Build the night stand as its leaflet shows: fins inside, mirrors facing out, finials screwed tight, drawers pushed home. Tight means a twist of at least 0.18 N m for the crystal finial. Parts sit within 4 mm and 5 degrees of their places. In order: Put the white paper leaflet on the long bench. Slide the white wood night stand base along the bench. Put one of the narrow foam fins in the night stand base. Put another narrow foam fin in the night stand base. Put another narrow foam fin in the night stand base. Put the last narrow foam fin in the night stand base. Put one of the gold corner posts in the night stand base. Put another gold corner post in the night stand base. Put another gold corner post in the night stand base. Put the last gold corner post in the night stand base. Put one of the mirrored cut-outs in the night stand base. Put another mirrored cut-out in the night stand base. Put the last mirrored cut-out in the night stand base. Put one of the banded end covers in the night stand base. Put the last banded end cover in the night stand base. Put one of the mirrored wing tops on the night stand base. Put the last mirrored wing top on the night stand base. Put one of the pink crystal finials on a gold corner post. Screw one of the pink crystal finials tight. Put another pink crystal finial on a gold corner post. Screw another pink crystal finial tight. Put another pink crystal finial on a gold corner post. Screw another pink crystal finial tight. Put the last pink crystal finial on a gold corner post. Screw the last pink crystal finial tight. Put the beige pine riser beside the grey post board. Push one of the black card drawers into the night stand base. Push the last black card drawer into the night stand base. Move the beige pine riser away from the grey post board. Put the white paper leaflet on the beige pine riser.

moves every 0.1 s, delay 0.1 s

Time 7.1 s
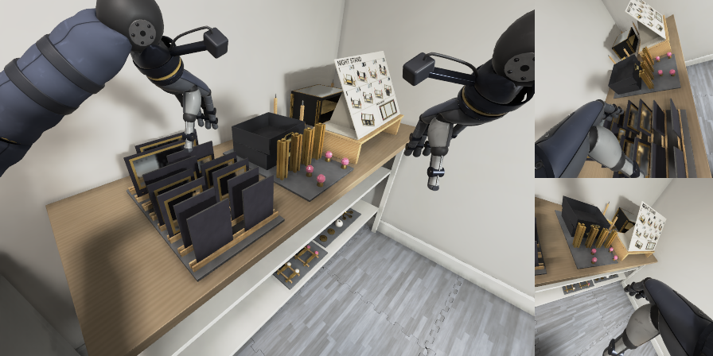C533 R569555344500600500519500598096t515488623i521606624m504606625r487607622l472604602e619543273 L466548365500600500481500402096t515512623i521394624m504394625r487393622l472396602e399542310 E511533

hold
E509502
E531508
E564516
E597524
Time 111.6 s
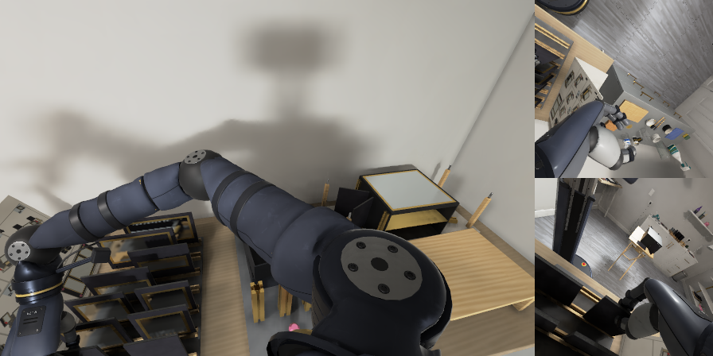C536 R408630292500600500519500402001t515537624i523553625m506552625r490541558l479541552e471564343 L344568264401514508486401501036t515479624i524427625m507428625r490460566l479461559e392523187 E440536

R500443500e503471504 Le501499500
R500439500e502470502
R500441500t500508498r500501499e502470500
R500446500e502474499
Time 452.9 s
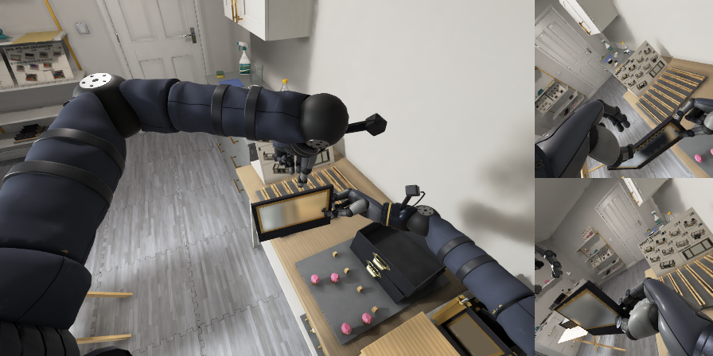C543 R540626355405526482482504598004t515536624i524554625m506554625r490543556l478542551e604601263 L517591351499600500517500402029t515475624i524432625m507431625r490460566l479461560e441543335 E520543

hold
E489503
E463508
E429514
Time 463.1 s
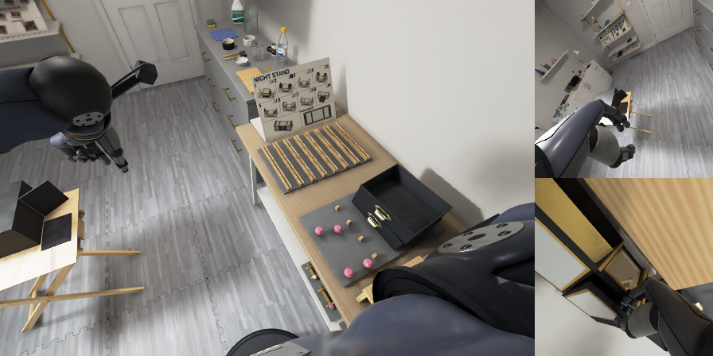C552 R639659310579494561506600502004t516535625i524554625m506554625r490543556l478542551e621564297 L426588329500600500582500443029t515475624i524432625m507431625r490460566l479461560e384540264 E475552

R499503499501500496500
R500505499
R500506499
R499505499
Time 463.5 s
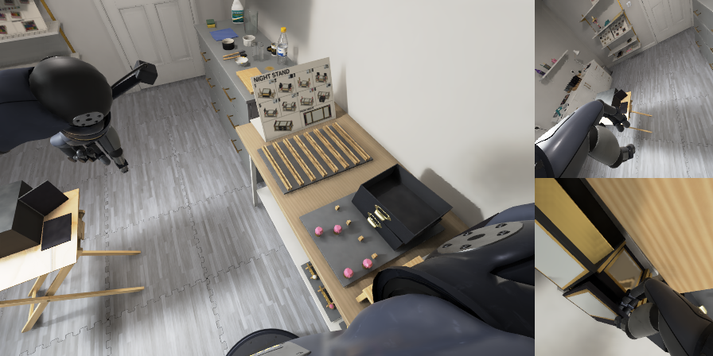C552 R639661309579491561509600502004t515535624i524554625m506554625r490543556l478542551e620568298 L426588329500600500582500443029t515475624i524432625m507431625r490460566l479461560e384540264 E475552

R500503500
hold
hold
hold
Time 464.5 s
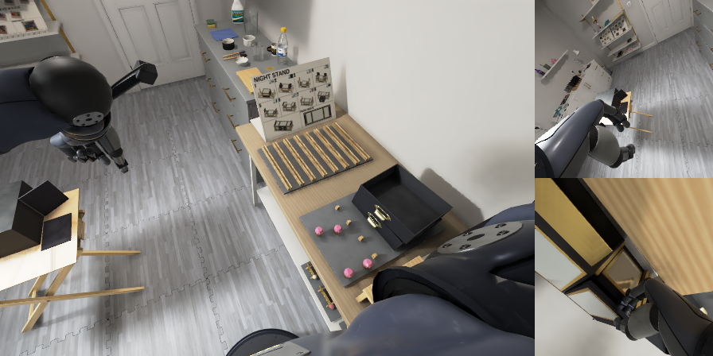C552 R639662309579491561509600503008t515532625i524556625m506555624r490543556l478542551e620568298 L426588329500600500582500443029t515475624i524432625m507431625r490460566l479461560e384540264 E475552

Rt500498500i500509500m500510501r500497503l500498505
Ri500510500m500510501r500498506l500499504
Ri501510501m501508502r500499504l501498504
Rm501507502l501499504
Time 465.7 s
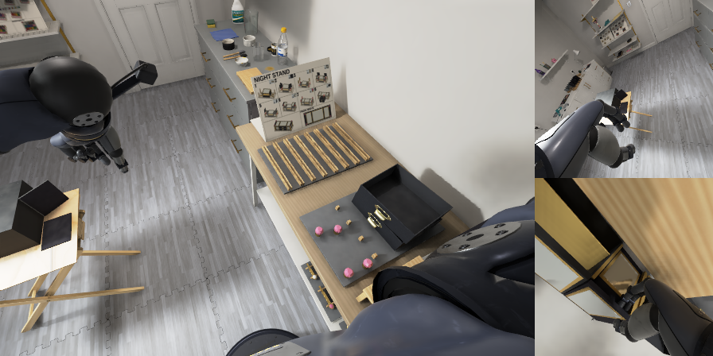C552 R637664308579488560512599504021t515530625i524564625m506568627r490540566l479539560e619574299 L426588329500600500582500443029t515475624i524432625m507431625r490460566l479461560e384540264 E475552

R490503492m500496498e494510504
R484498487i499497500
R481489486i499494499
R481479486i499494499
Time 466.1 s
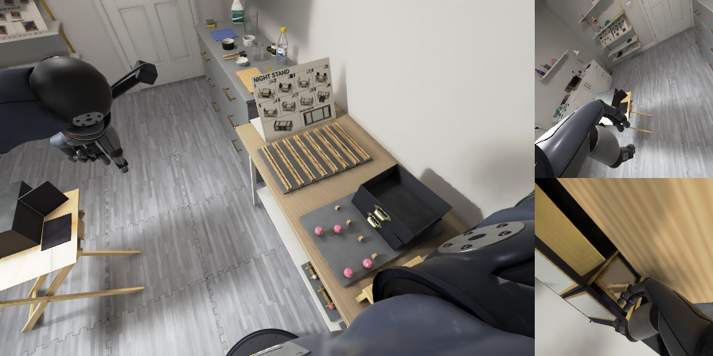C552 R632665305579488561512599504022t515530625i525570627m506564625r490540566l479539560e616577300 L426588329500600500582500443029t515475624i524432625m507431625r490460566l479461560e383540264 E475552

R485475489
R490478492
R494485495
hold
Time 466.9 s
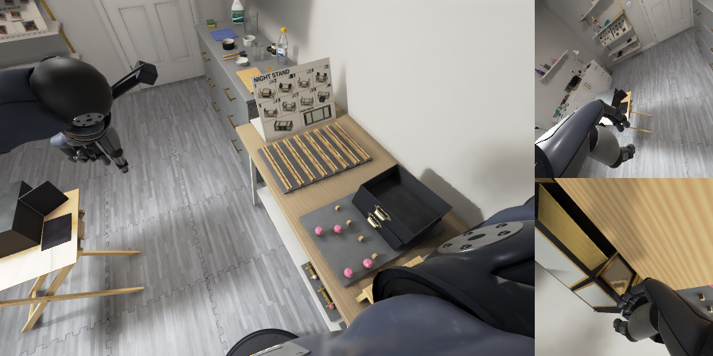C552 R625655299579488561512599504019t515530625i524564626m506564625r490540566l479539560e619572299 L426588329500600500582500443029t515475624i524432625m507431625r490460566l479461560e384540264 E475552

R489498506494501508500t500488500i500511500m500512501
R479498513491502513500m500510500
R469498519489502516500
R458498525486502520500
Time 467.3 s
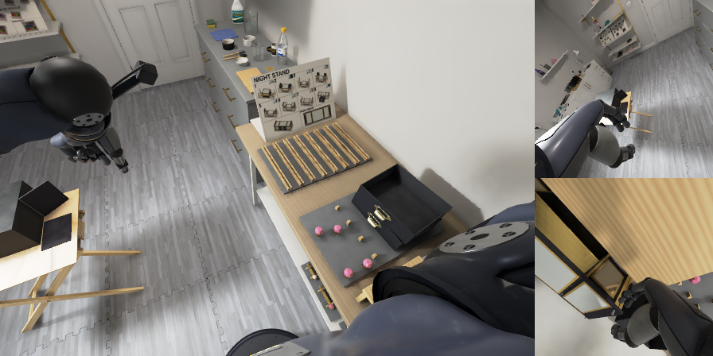C552 R618655303581505559499600494040t515520625i524574626m506575625r490540566l479539560e620566299 L426588329500600500582500443029t515475624i524432625m507431625r490460566l479461560e384540264 E475552

R451498529484503522500
R448499531484503523500
R447501532484503524500
R447503533484503524500
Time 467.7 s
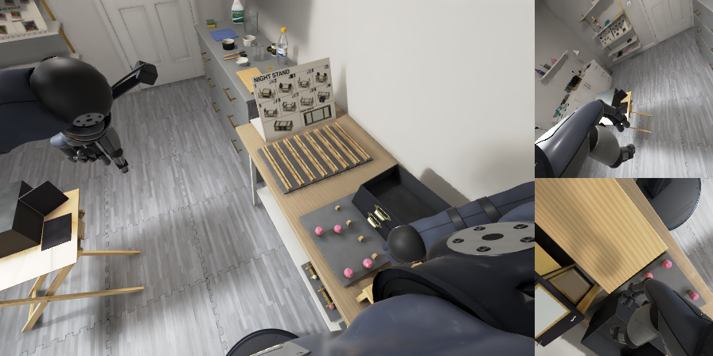C552 R597656315575543550467590472042t515519625i524575626m506576625r490540566l479539560e622557298 L426588329500600500582500443029t515475624i524432625m507431625r490460566l479461560e384540264 E475552

R448504533485503524500
R449506533486503524500
R449508533486503524500
R449511533485503525500
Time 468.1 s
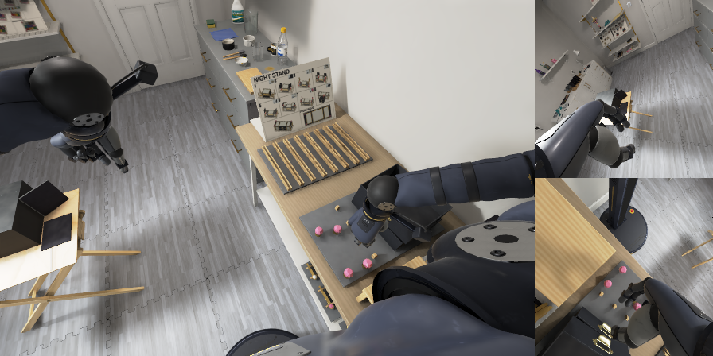C552 R571660330552579532435561455042t515519625i524575626m506576625r490540566l479539560e619560303 L426588329500600500582500443029t515475624i524432625m507431625r490460566l479461560e384540264 E475552

R451515533486503525500
R454521531486503525500e477525524
R458527528487503524500
R471535520490503519500
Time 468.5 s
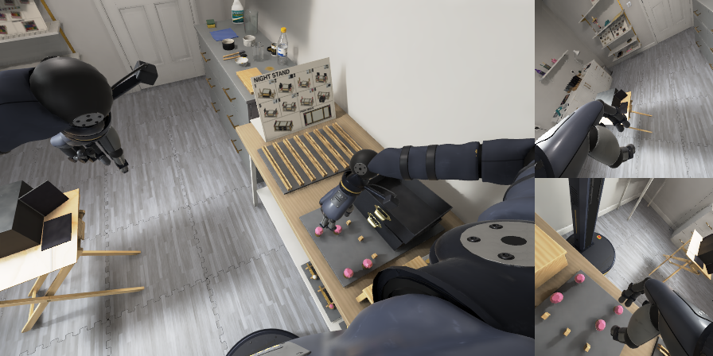C552 R550669342521597512417524450042t515519625i524575626m506576625r490540566l479539560e609571313 L426588329500600500582500443029t515475624i524432625m507431625r490460566l479461560e384540264 E475552

R484540510493502513500
R494535503
R499525500500500502500
R501513499
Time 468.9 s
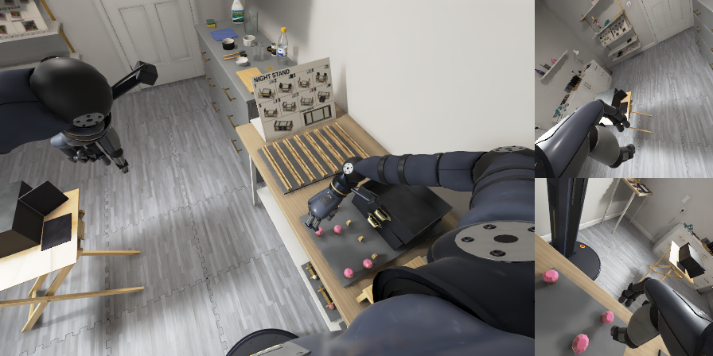C552 R545683345509599505414511450042t515519625i524575626m506576625r490540566l479539560e602582315 L426588329500600500582500443029t515475624i524432625m507431625r490460566l479461560e384540264 E475552

hold
hold
hold
hold
R501507500
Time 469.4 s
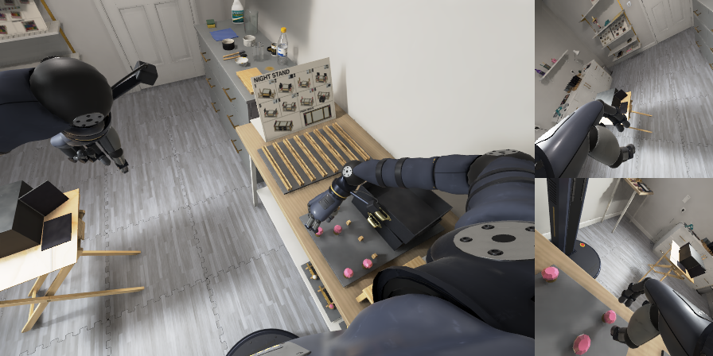C552 R545684345509599506414511450042t515519625i524575626m506576625r490540566l479539560e602583315 L426588329500600500582500443029t515475624i524432625m507431625r490460566l479461560e384540264 E475552

R501515501
R501521501
R501522502
R500520501
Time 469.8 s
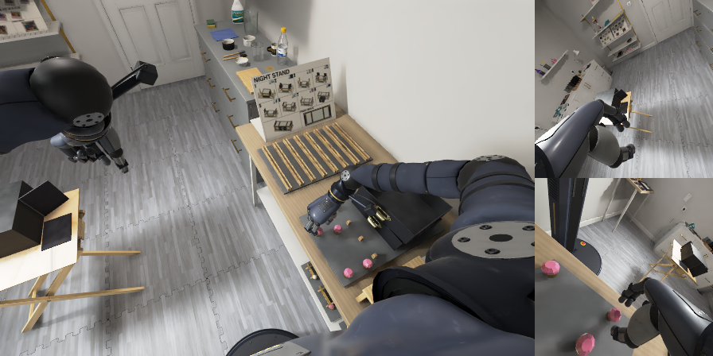C552 R546692345509599505414511450042t515519625i524575626m506576625r490540566l479539560e598588315 L426588329500600500582500443029t515475624i524432625m507431625r490460566l479461560e384540264 E475552

R500516500500500500500e490509503
R500509499
R500503500
hold
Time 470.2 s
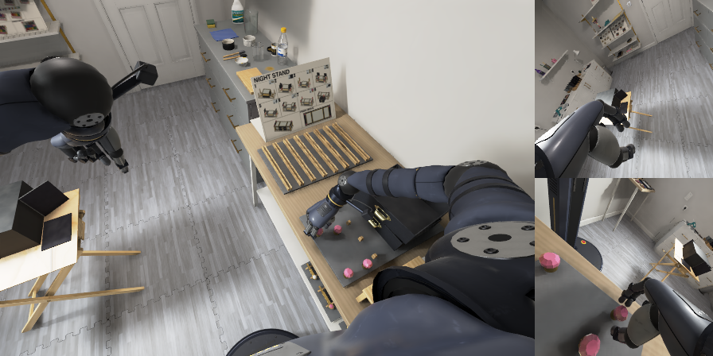C552 R546697345509599505414511450042t515519625i524575626m506576625r490540566l479539560e596590316 L426588329500600500582500443029t515475624i524432625m507431625r490460566l479461560e384540264 E475552

Rt500507500i500495500m500496500
Ri500494500m500495500
Rt500507500i500494500m500495500
Rt500506500i500493500m500495500
Rt500505500i500494500m500495500
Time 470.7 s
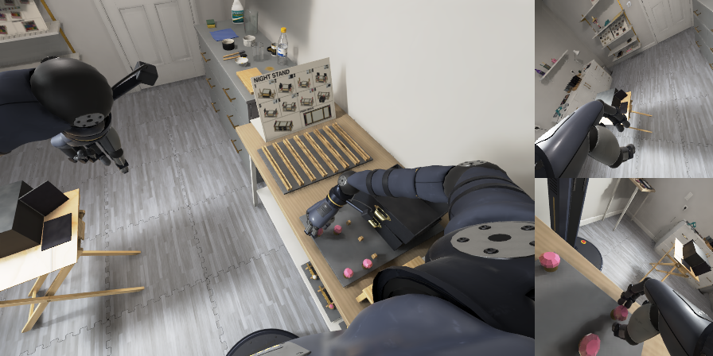C552 R546697345509599505414511450029t515526625i524569626m506570625r490540566l479539560e596590316 L426588329500600500582500443029t515475624i524432625m507431625r490460566l479461560e384540264 E475552

Rt500505499i500493499m500495500
Rt500500499i500499499m500495500
Rm500495500
Rt500506499i499496499m500499499
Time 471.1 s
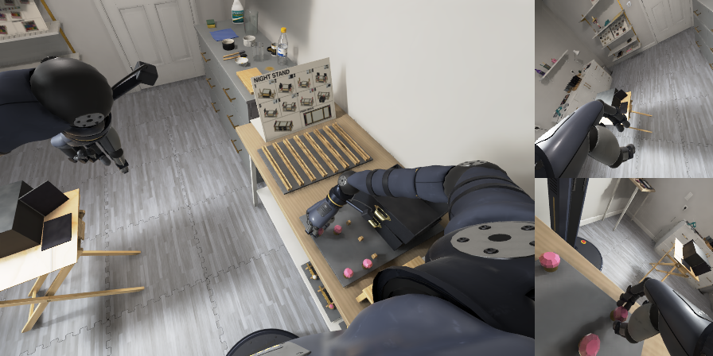C552 R546697345509599505414511450024t515527625i524565626m506565626r490540566l479539560e596590316 L426588329500600500582500443029t515475624i524432625m507431625r490460566l479461560e384540264 E475552

Rt501512498i499493499m500498499r500500498l500500498
Rt501514497i499493499m500498498r500500497l501500497
Rt501512497m500496498r500500497
Ri499493498r500500497l501501497
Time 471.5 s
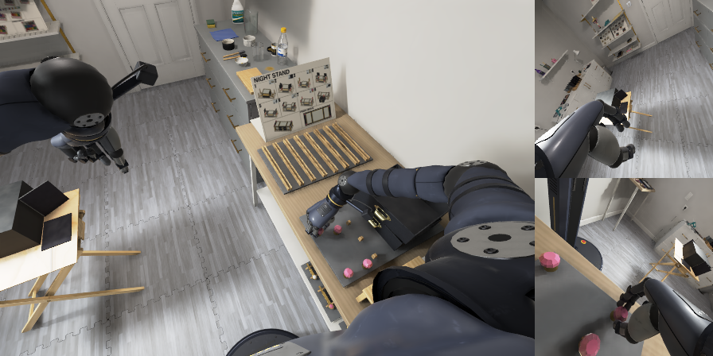C552 R546697345509599505414511450021t515529624i524565626m506565625r490540564l479539558e596590316 L426588329500600500582500443029t515475624i524432625m507431625r490460566l479461560e384540264 E475552

Ri499492498r500500497
Rr500500497l500500498
R500499500i498492498r500500497l500500498
R500492500t501512497l500500498
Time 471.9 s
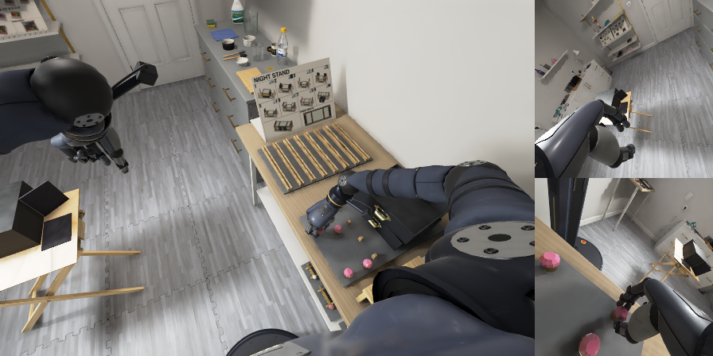C552 R546697345509599505414511450021t515529624i525564626m507565625r490540561l479540555e596590316 L426588329500600500582500443029t515475624i524432625m507431625r490460566l479461560e384540264 E475552

R500482500r500501497l500501498
R499470499l500501498
R499459499i499491497m499495498
R500450499t502513496r499501499l500501499
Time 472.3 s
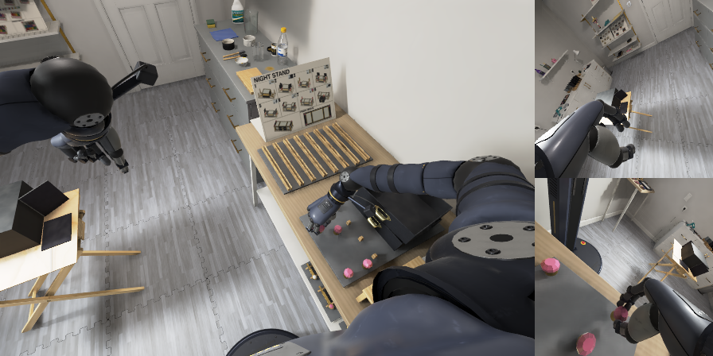C552 R546687345509599505414511450021t515529624i524565626m506565625r491541557l479541552e602583315 L426588329500600500582500443029t515475624i524432625m507431625r490460566l479461560e384540264 E475552

R500444499t502514496l500501499
R500442500t502515496r499501499
R499442500i498491497m500494498r500502499
R499443500
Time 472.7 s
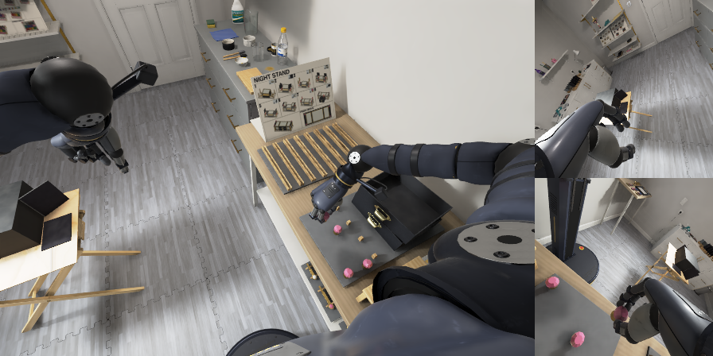C552 R546663345509599506414511450021t515529624i525564626m506565625r490542556l478542551e610570312 L426588329500600500582500443029t515475624i524432625m507431625r490460566l479461560e384540264 E475552

R500444500
R500448500
R500454500
R500466500
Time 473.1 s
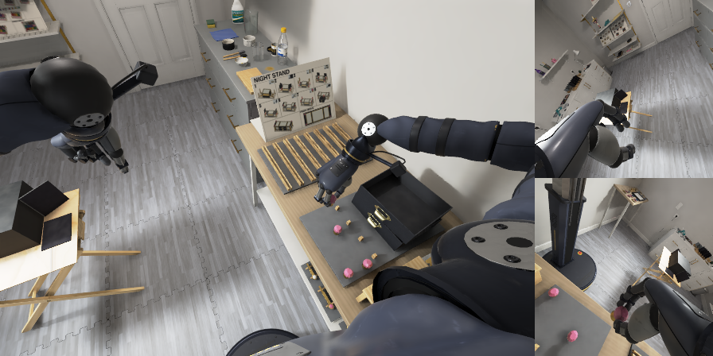C552 R546640345509599506414511450020t515529624i524564625m506564625r490543556l478542551e615561308 L426588329500600500582500443029t515475624i524432625m507431625r490460566l479461560e384540264 E475552

R500478500
R500489500
hold
hold
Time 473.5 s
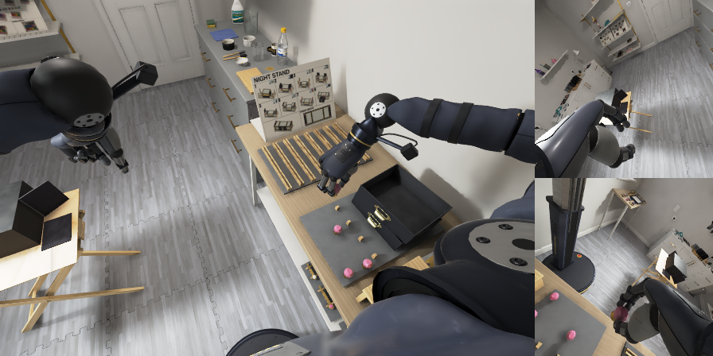C552 R546632345509599505414511450020t515529624i524564625m506564625r490543556l478542551e616560307 L426588329500600500582500443029t515475624i524432625m507431625r490460566l479461560e384540264 E475552

hold
hold
hold
B500500493
B500500481
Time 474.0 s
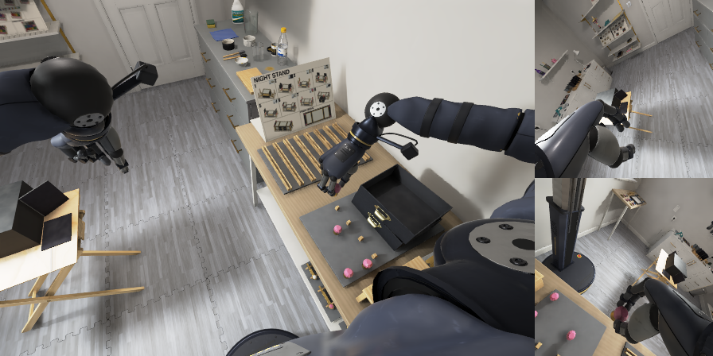C552 R546632345509599505414511450020t515529624i524564625m506564625r490543556l478542551e616560307 L426588329500600500582500443029t515475624i524432625m507431625r490460566l479461560e384540264 E475552

L501500500 B500500466
R502500500 B500500453
R503500500 L504499501 B500500442
B500500434
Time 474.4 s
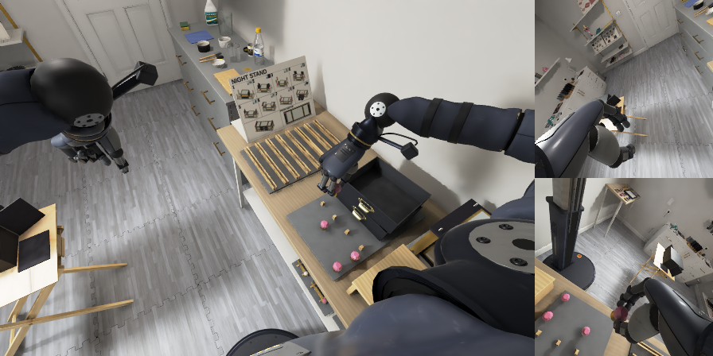C552 R546632345509599505414511450020t515529624i524564625m506564625r490543556l478542551e616560307 L426588329500600500582500443029t515475624i524432625m507431625r490460566l479461560e384540264 E475552

Rt501514496i498490497m501495498 B500500429
B500500426
B500500425
R500500499 B500500427
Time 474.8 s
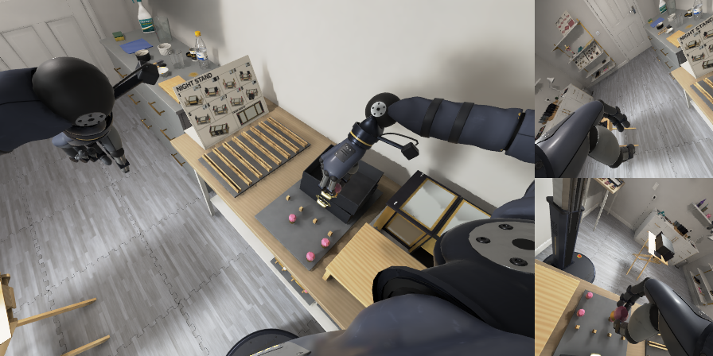C552 R546632345509599505414511450021t515529624i524564625m507565625r490543556l478542551e613560310 L426588329500600499582500443029t515475624i524432625m507431625r490460566l479461560e383540261 E475552

L500500500 B500500432
B500500440
B500500450
B500500463
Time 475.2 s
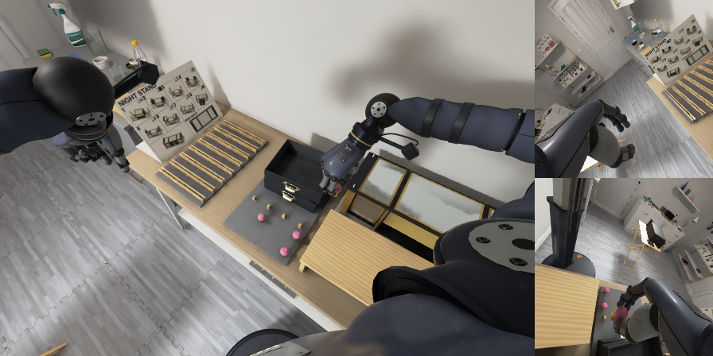C552 R546632345509599505414510450021t515529624i524564625m507565625r490543556l478542551e614560309 L426588329500600499582500443029t515475624i524432625m507431625r490460566l479461560e383540262 E475552

R498499499 L498500498 B500500476
R497499500 L497500498 B501500489
R497499500 B508500498
B522500502
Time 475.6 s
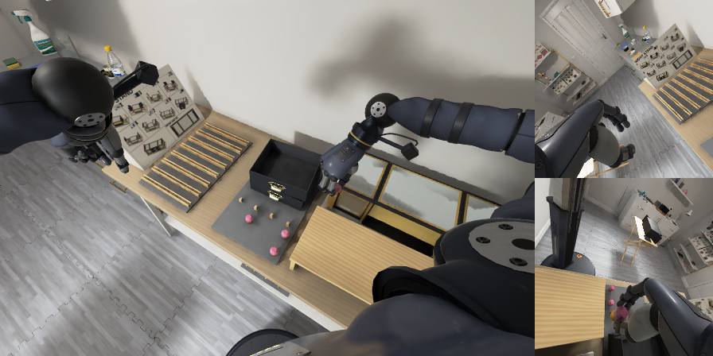C552 R545632346509599505414511450021t515529624i524564625m507565625r490543556l478542551e615560308 L426588329499600500582500443029t515475624i524432625m507431625r490460566l479461560e383540265 E475552

B537500502
B547500502
L496504508 B549500503
B544500503
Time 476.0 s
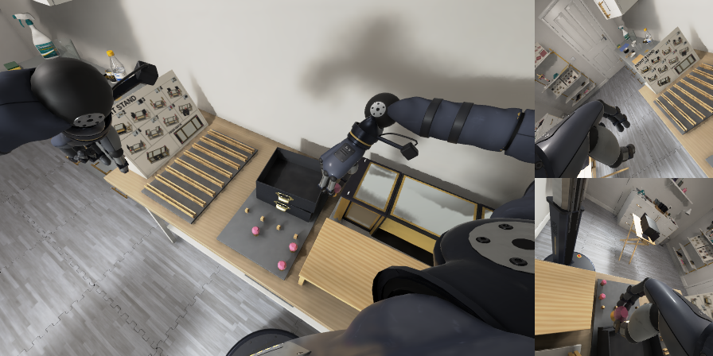C552 R546632345509599505414511450021t515529624i524564625m507565625r490543556l478542551e617560305 L426588329500600500582500443029t515475624i524432625m507431625r490460566l479461560e385540262 E475552

B532500502
B516500500
B504500494
B499500481
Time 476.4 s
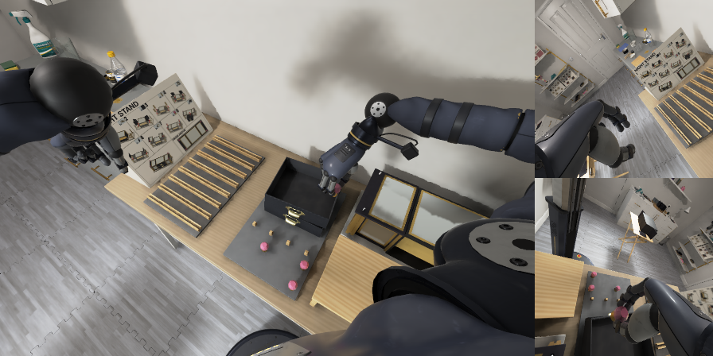C552 R547632344510599504414511450021t515529624i524564625m507565625r490543556l478542551e618559304 L426589328500600499582499443029t515475624i524432625m507431625r490460566l479461560e385540260 E475552

B499500464
R502500500 L503500501 B500500450
R500503506 B500500439
L499503508 B500500432
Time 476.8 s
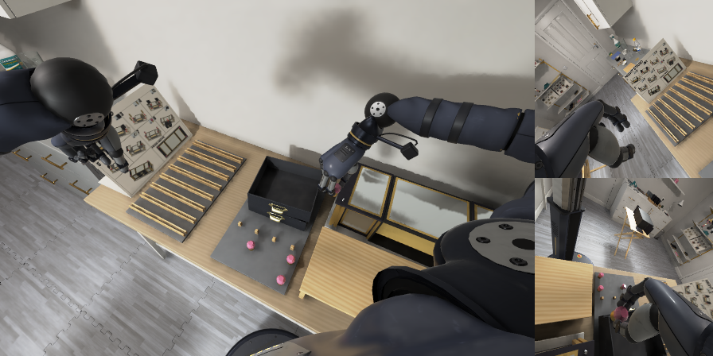C552 R546632345509599505414511450021t515529624i524564625m507565625r490543556l478542551e616560308 L426588329500600500582500443029t515475624i524432625m507431625r490460566l479461560e384540264 E475552

B500500429
B500500430
R503497495 B500500434
B500500441
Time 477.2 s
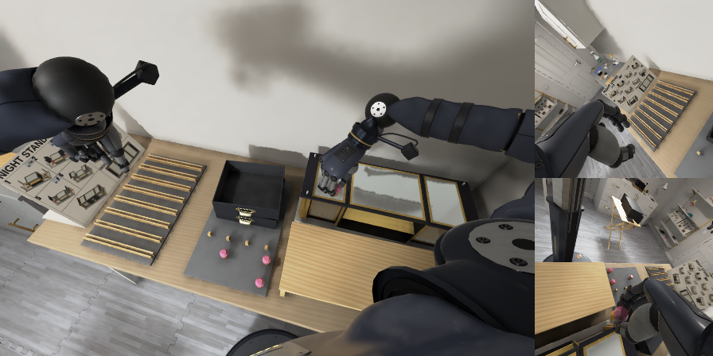C552 R546632345509599505414511450021t515529624i524564625m507565625r490543556l478542551e613560310 L426588329500600499582500443029t515475624i524432625m507431625r490460566l479461560e383540261 E475552

R498500501 B500500453
R496501502t502514496m499496499 B500500467
L497501500 B500500483
R498499499 L498500498
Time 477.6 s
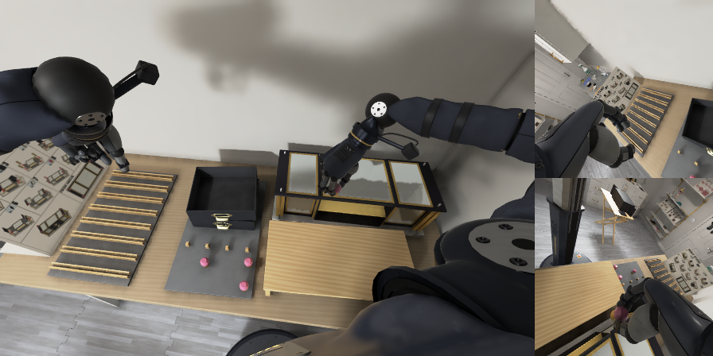C552 R546632345509599505414510450021t515529624i524564625m506565625r490543556l478542551e616560306 L426588329500600499582500443029t515475624i524432625m507431625r490460566l479461560e384540263 E475552

L498500497
R499499499
hold
hold
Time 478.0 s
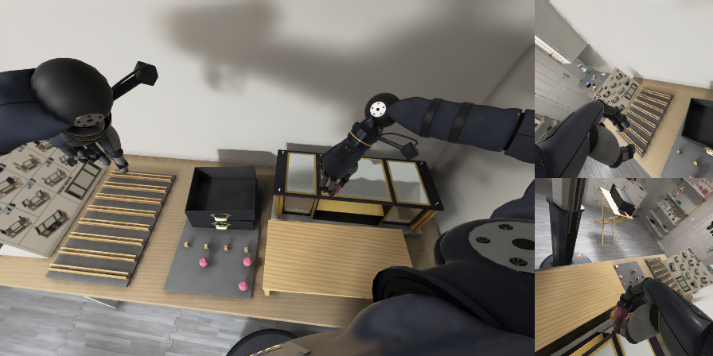C552 R546632345509599505414511450021t515529624i524564625m506565625r490543556l478542551e616560308 L426588329500600500582500443029t515475624i524432625m507431625r490460566l479461560e384540264 E475552

hold
hold
hold
R498494504500496500500
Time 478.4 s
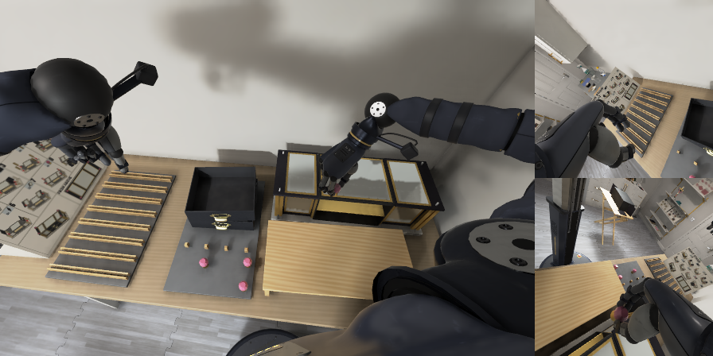C552 R546632345509599505414511450021t515529624i524564625m506565625r490543556l478542551e616560307 L426588329500600500582500443029t515475624i524432625m507431625r490460566l479461560e384540264 E475552

R495490511500491500500
R491489524500485500500
R486489536500480500500
R479491546500474500500
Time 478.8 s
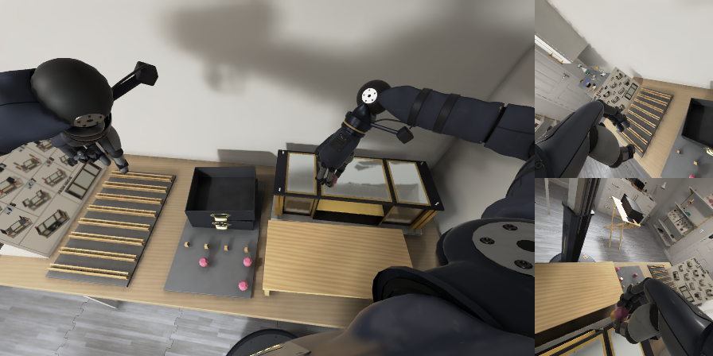C552 R542627355508599507426510433021t515529624i524564625m506565625r490543556l478542551e608565316 L426588329500600500582500443029t515475624i524432625m507431625r490460566l479461560e383540264 E475552

R473494551500468499500
R466498545500464499500e430512545
R461502533500461499500e429504537
R460508514501460499500
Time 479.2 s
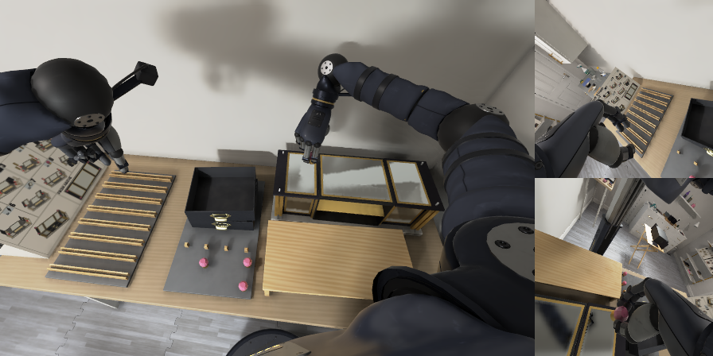C552 R529627373503600509468509406021t515529624i524564625m506565625r490543556l478542551e580571333 L426589329500600500582500443029t515475624i524432625m507431625r490460566l479461560e384540263 E475552

R462514497501461500500
R467523483501461500500
R472532477501464500500
R479540481500472500500
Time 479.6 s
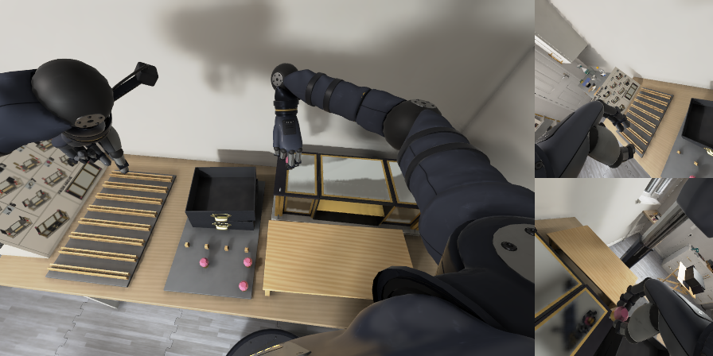C552 R514636369497599510524510404021t515529624i524564625m506565625r490543556l478542551e564575338 L426589329500600500582500443029t515475624i524432625m507431625r490460566l479461560e384540264 E475552

R486543490500482500500
R493536496500491500500e486511498
R498526499
R500513500501500500500
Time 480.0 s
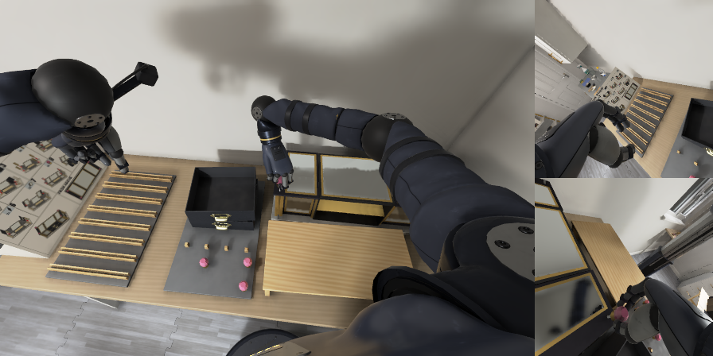C552 R510651366496600509541510409021t515529624i524564625m506565625r490543556l478542551e557581337 L426589329500600500582500443029t515475624i524432625m507431625r490460566l479461560e384540264 E475552

hold
hold
hold
R501502502498500499500
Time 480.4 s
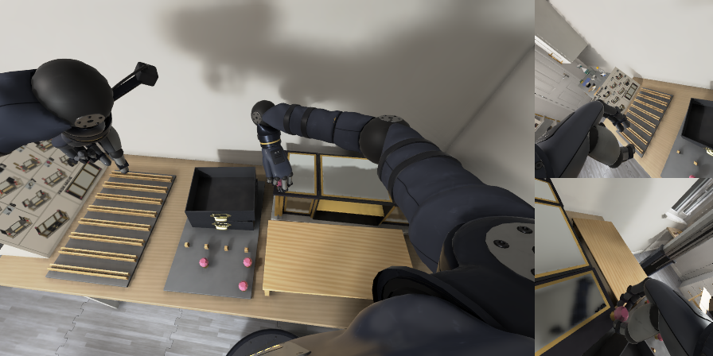C552 R510653366496599510540511409021t515529624i524564625m506565625r490543556l478542551e557581337 L426589329500600500582500443029t515475624i524432625m507431625r490460566l479461560e384540264 E475552

R501504503496500499500
R500505502497500499500
R501506500
R501507499
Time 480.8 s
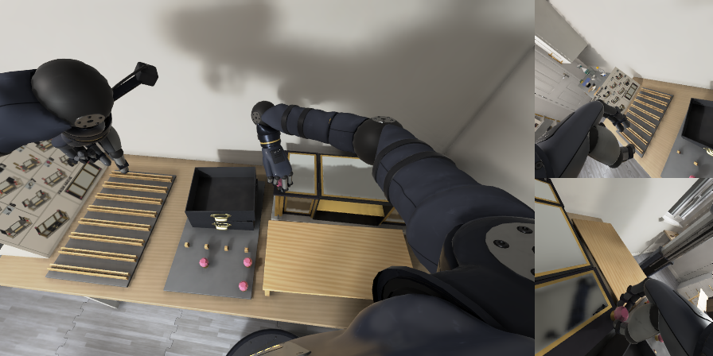C552 R510654366497600506541506409021t515529624i524564625m506565625r490543556l478542551e554582337 L426589329500600500582500443029t515475624i524432625m507431625r490460566l479461560e384540264 E475552

R500506499
R500503500
R500501500500502500500
R500501500500509500500
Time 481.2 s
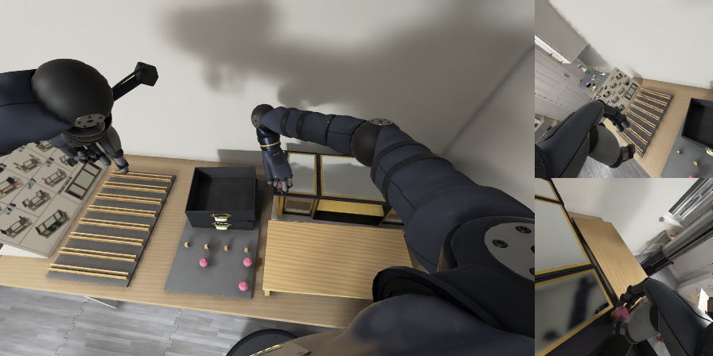C552 R510656366497600506540506409021t515529624i524564625m506565625r490543556l478542551e553583336 L426589329500600500582500443029t515475624i524432625m507431625r490460566l479461560e384540264 E475552

R501501500500518500500
R500501500500534501500
R500501499500549501500
R500501499500556501500e538505492
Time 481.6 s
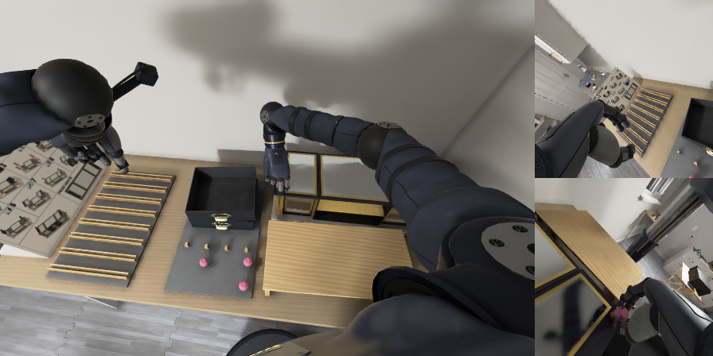C552 R510656366500600507504507400021t515529624i524564625m506565625r490543556l478542551e557584336 L426589329500600500582500443029t515475624i524432625m507431625r490460566l479461560e384540264 E475552

R500501499500558500500
R500501499500558500500
R500501500500558501500
R500501500500557501500e546497480
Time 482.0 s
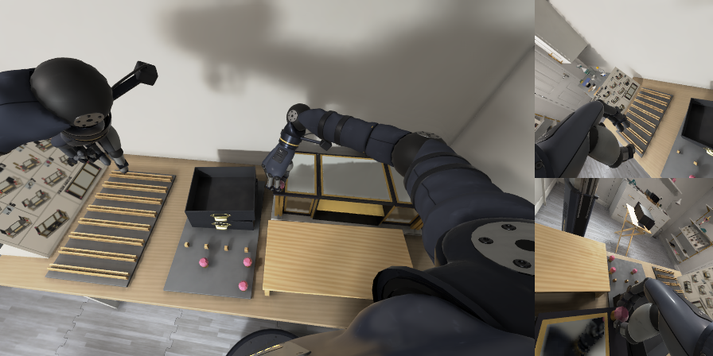C552 R510656366506600504421507439021t514529624i524564625m506565625r490543556l478542551e578587329 L426588329500600500582500443029t515475624i524432625m507431625r490460566l479461560e384540264 E475552

R500501500501556501500
R500501500501550501500
R500501500500544501500
R500501499500541501500
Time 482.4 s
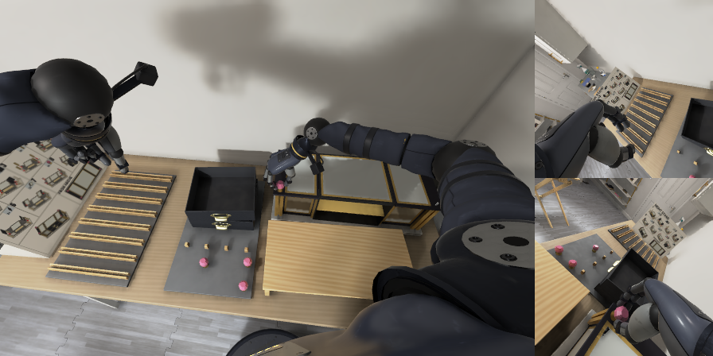C552 R510656366507600500401507508021t514529624i524564625m506565625r490543556l478542551e592584323 L426588329500600500582500443029t515475624i524432625m507431625r490460566l479461560e384540264 E475552

R499501499500540501500e513511484
R499501499500540500500e506528478
R499501499500543500500e498541474
R499501500501548500500e489544474
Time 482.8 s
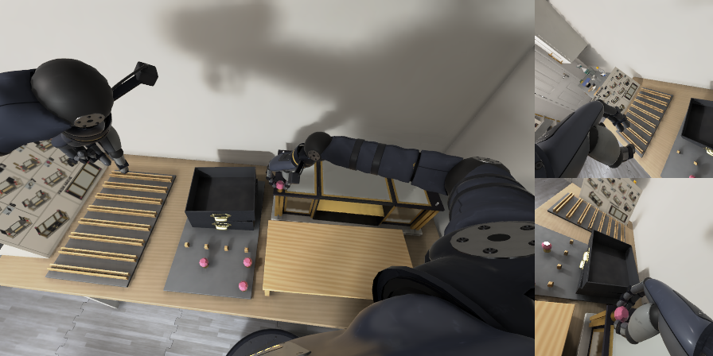C552 R510656366505600496423507563021t513529624i524564625m506565625r490543556l478542551e595593314 L426588329500600499582500443029t515475624i524432625m507431625r490460566l479461560e384540264 E475552

R500501500501553499500
R500501500501557499500
R500501501501555500500
R500501500500541500500
